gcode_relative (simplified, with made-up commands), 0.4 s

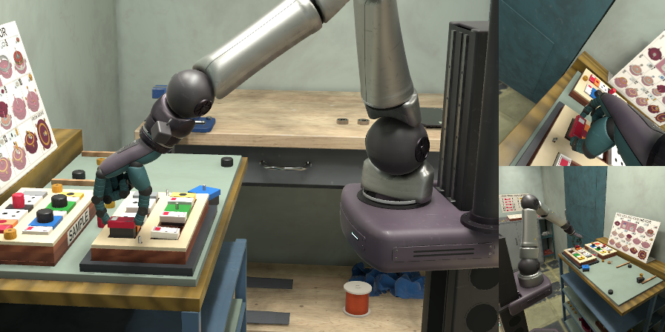R 567 148 88, 1 0 -100, 98 -21 1, 24, tips 15 20 124, 15 73 125, 7 45 63, -10 42 56, -22 42 51. Base. Camera 509 1387 547, -12 -95 -29, -99 12 0

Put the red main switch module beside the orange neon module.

G91 G1 X0.8 Y-0.3 Z-5.2 A0.0 B0.0 C0.0 S9.2
